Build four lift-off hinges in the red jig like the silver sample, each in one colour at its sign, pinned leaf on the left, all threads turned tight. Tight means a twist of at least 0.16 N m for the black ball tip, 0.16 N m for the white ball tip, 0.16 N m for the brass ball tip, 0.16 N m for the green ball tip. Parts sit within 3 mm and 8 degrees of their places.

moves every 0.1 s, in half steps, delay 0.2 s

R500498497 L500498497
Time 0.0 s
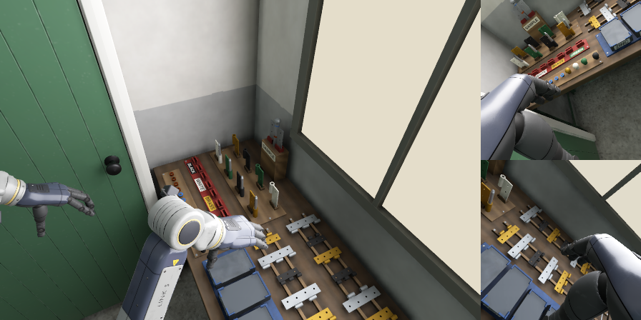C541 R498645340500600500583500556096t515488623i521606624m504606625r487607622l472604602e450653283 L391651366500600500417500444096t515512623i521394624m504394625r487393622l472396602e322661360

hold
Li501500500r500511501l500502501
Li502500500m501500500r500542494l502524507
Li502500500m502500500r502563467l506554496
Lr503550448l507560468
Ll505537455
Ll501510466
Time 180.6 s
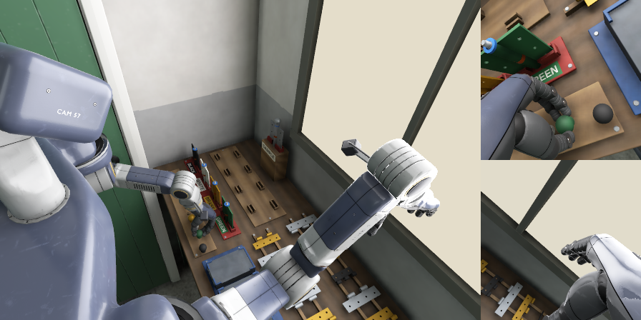C541 R580622344500600500584500554096t515488623i521606624m504606625r487607622l472604602e525638320 L467712400466591478423460450019t515470624i524437626m506435625r490459557l479459552e386650412

L517436508500456500500
L523436510500436500500
L528440513500424500500
L529444515502418501500e566532502
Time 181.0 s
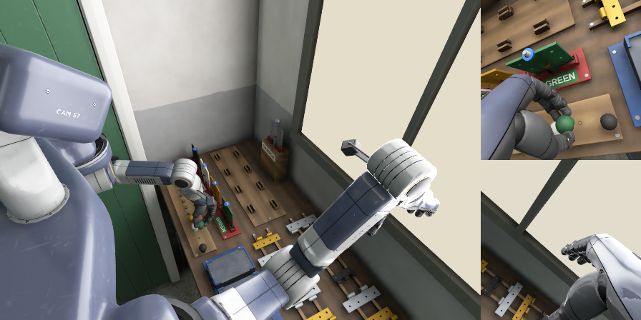C541 R580622344500600500584500554096t515488623i521606624m504606625r487607622l472604602e525638320 L471697402477591467447460425019t515470624i524437626m506435625r490458556l478458551e391653412

L528446513502416501500e568502529
L528450516500414500500e566468552
L529456522500412500500e564448561
L534470528500416500500e559440557
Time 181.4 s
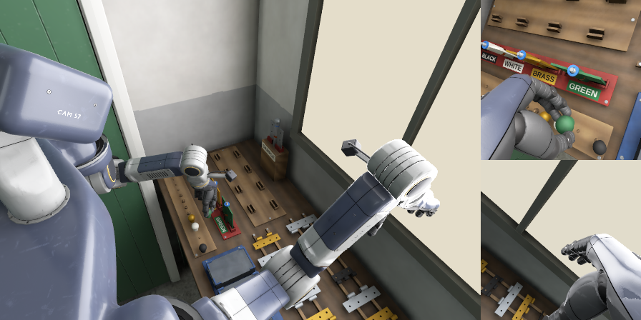C541 R581622344500600500584500554096t515488623i521606624m504606625r487607622l472604602e525638320 L479686406501591460502460409019t515470624i524437626m506435625r490458556l478458551e404654417

L537484533500422500500e553436550
L536492535500426500500e547440541
L535498534500432500500e541446531
L526500525500448500500e530456523
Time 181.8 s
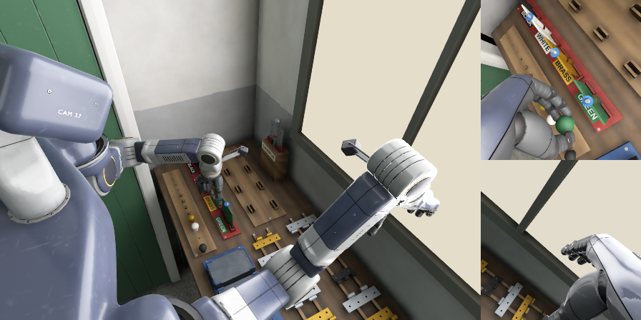C541 R580622344500600500584500554096t515488623i521606624m504606625r487607622l472604602e525638320 L486683412521592465547460422019t515470624i524437626m506435625r490458556l478458551e416641428

L514500515501468498500e519468514
L505498506501484498500e507484508
L500498500
hold
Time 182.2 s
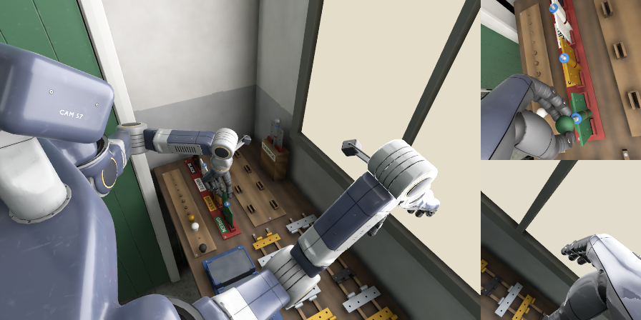C541 R580622344500600500584500554096t515488623i521606624m504606625r487607622l472604602e525638320 L491683417530591473567460438019t515470624i524437626m506435625r490458556l478458551e420634431

hold
L500504497
L501510498
L500518500
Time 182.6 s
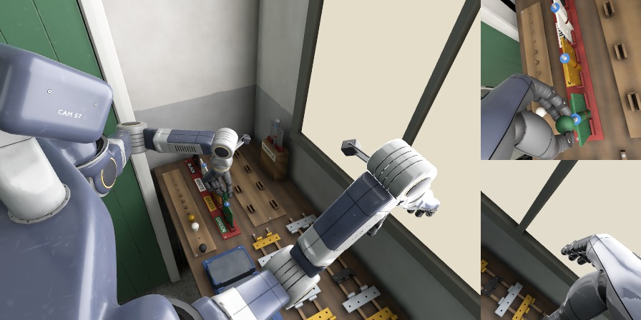C541 R580622344500600500584500554096t515488623i521606624m504606625r487607622l472604602e525638320 L491684417530591473567460438019t515470624i524437626m506435625r490458556l478458551e420634431

L498524499
L500520497
L500512497
hold
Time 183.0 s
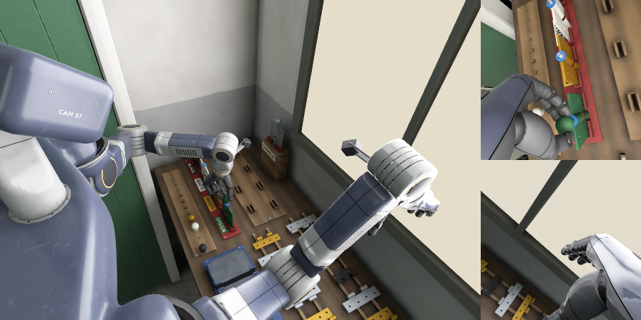C541 R580622344500600500584500554096t515488623i521606624m504606625r487607622l472604602e525638320 L491689417530591473567460437019t515470624i524437626m506435625r490458556l478458551e419637430

Lt503486496m499507497
hold
hold
L499500502500528500500e497484508
L499498504500560500500
